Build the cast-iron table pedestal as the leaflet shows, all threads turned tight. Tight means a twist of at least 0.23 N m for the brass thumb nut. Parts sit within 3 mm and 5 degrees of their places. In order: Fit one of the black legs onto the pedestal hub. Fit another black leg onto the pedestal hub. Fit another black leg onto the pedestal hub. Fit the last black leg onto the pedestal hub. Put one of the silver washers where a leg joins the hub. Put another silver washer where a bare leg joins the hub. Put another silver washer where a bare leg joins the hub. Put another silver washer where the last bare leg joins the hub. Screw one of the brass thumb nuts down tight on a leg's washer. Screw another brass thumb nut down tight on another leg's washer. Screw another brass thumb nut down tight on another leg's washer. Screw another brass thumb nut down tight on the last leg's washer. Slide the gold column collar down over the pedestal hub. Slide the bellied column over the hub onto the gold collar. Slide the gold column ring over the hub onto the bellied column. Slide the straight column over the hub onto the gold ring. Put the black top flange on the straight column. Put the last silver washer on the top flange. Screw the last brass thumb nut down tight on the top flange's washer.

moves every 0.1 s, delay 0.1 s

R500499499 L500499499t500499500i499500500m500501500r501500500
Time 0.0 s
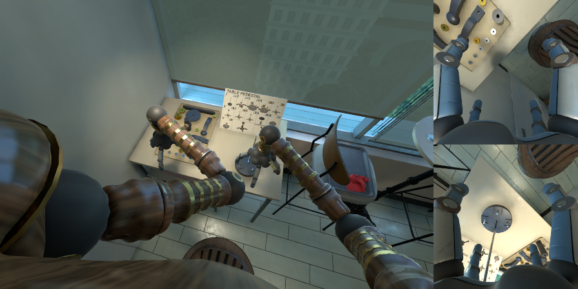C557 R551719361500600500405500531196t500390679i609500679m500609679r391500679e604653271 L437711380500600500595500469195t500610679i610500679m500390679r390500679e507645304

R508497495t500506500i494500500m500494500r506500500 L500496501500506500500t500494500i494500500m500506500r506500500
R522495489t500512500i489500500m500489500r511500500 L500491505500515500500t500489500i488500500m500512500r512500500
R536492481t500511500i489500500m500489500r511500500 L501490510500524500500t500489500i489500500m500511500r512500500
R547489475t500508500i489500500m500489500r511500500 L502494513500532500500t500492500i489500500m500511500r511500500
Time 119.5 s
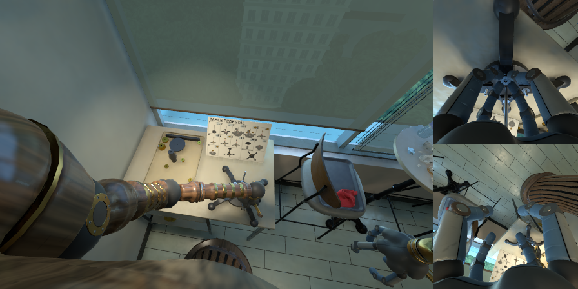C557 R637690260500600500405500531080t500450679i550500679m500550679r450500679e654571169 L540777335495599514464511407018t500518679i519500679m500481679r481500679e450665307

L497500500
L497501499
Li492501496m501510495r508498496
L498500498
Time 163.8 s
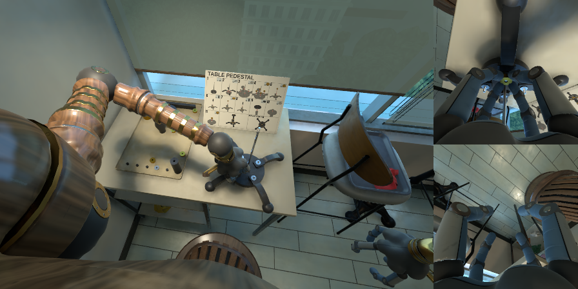C557 R637690260500600500405500531080t500450679i550500679m500550679r450500679e654571169 L520691343528595513411520540022t500521678i519499677m499479678r478501680e407591366

L499501502515550506500
L499501502515550506500e542448514
L499502502515550507500t500491496m503510496r514498493
L499502502515550507500
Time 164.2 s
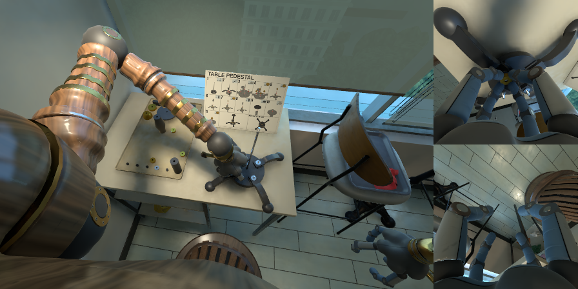C557 R637690259500600500405500531080t500450679i550500679m500550679r450500679e654571169 L520690343528595512463499593022t500522678i520500677m499480677r480500679e422567374

L499502502515550507500e550454503
L499502501515550507500
L500502502515550507500
L500502502515550507500
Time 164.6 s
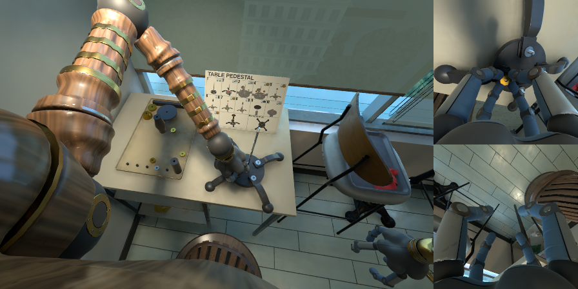C557 R637690260500600500405500531080t500450679i550500679m500550679r450500679e654571169 L520691343528595512537478590021t500522679i521501678m499481677r480501679e442547376

L499502502515548506500t499491495i488504494m502507497e531484494
L500503502514546506500e508499499
L499503503514545506500t500496498i486499493m500510495r512499494e503503500
L500503503514545506500e505503500
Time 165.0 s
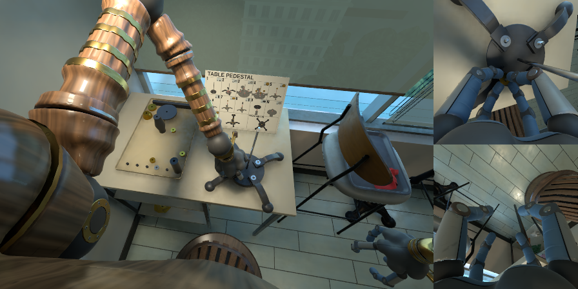C557 R637690260500600500405500531080t500450679i550500679m500550679r450500679e654571170 L519690343528595512588470537015t500516675i522502679m500481677r481502678e454538374

L501503502511534504500e502504501
L501503502505515502500
hold
hold
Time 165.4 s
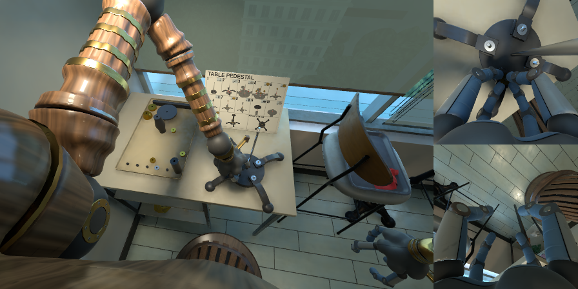C557 R637690260500600500405500531080t500450679i550500679m500550679r450500679e654571169 L519690343528595512596472498014t500516675i521500679m498482677r481503678e455538374

L501503502501500500500i487500493m502509496r511497494
Lt500502500i492500495m502505497r506497496
Lt500507502i500500498m502497500r498497499
Lt500511503i505500500m502492502r493497501
L501503501t500511505i506500501m502492503r493497502
Lt500510504m501493502r494498501
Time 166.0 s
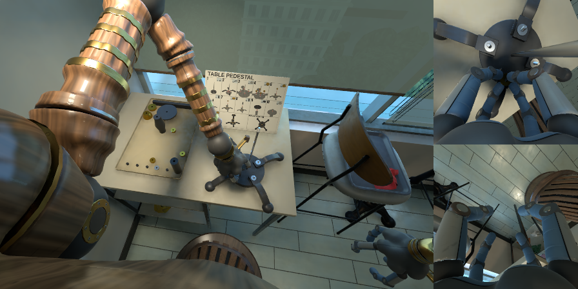C557 R637690260500600500405500531080t500450679i550500679m500550679r450500679e654571169 L520690343528595512596472497022t500519676i522500678m499478677r477501678e455538373

L498499499499496499500t500503501m500498501r498499501
L497493498494477497500t500500499i501500500
L496491498488459494500t500498500m500501500r501500500
L497494498486452493500t500499500
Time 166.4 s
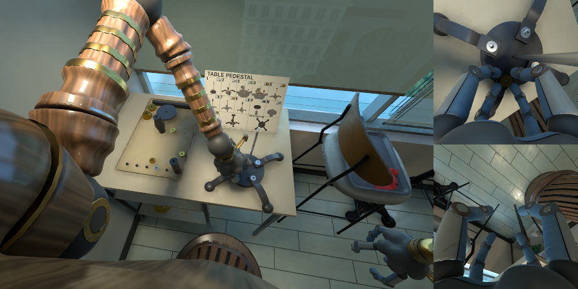C557 R637690259500600500405500531080t500450679i550500679m500550679r450500679e653571169 L519690343527595513595471513036t500528679i527500679m500473679r472500679e450540374

L498498500486450493500
L499500500485450493500
L499500500486451493500
L499500499486451493500
